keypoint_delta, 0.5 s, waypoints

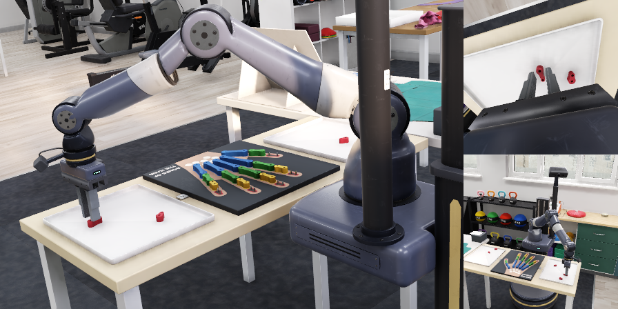R -362 541 1293, 0 100 0, -69 0 72, 22. Base. Camera 1375, -3 32 95, 100 10 0

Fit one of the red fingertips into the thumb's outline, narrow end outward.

R500516500 B500500500
